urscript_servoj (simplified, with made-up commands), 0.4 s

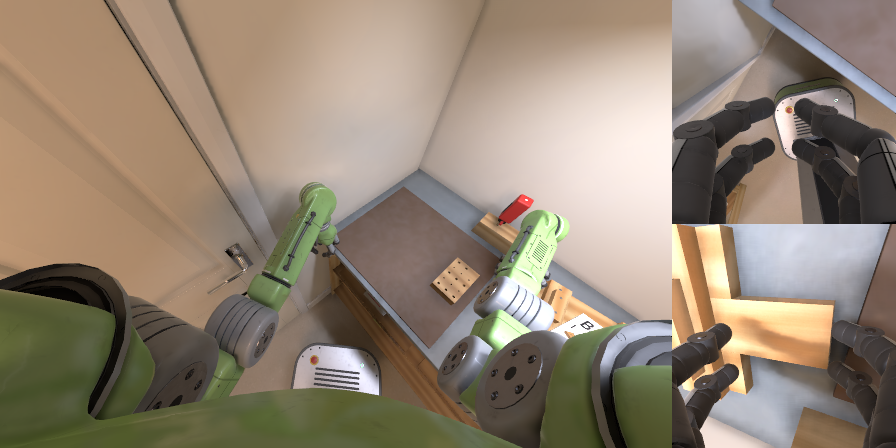R joints 39 11 52 25 14 -106 -57, 424 -581 55, -21 -27 -94, 57 75 -34, 75, tips 18 -47 146, 18 44 147, -18 44 147, -18 -47 146. L joints -17 -34 96 36 42 -123 135, 445 85 120, 0 1 -100, -25 -97 -1, 14, tips 18 15 147, 18 -15 147, -18 -15 147, -18 15 147. Torso joints 809. Base. Camera 104 4 793, 55 5 -83, 10 -100 0
right: servoj([0.6726, 0.1971, 0.9128, 0.4325, 0.2406, -1.8573, -0.9928])
right: rq_move(103)
right: set_thumb([0.018, -0.047, 0.146])
right: set_index([0.018, 0.044, 0.147])
right: set_middle([-0.018, 0.044, 0.147])
right: set_ring([-0.018, -0.047, 0.146])
left: servoj([-0.3006, -0.5910, 1.6820, 0.6356, 0.7354, -2.1404, 2.3634])
left: rq_move(227)
left: set_thumb([0.018, 0.015, 0.147])
left: set_index([0.018, -0.015, 0.147])
left: set_middle([-0.018, -0.015, 0.147])
left: set_ring([-0.018, 0.015, 0.147])
set_torso([0.809])
set_base([0.000, 0.000, 0.0000])

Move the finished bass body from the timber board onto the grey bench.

right: servoj([0.6227, 0.1171, 1.0769, 0.4424, 0.3377, -2.0136, -0.8996])
right: rq_move(98)
right: set_index([0.018, 0.047, 0.147])
right: set_middle([-0.018, 0.047, 0.147])
right: set_ring([-0.018, -0.048, 0.146])
left: servoj([-0.3001, -0.5901, 1.6812, 0.6353, 0.7354, -2.1401, 2.3627])
left: rq_move(226)
set_base([0.000, 0.000, 0.0004])
